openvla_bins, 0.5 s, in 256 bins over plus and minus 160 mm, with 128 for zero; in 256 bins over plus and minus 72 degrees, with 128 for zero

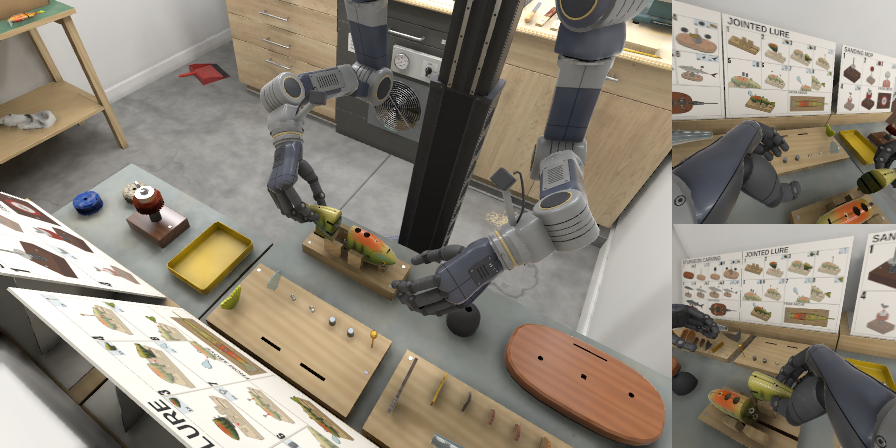R -39 -26 785, 55 77 33, -50 62 -61, 17, tips 16 29 124, 22 62 125, 5 61 125, -12 57 122, -28 58 110. L 119 80 661, -63 13 76, 55 -61 56, 46, tips 15 -16 125, 21 -78 126, 4 -77 126, -12 -77 122, -28 -80 109. Base. Camera 1569, 2 -66 -75

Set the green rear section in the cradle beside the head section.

136 116 139 128 127 127 8 127 128 128 128 128 128 128 129 129 128 127 128 128 128 128 128 128 128 128 128 128 124 128 128 128 128 128 128 128 128 128 128 128 128 128 128 128 128 128 128
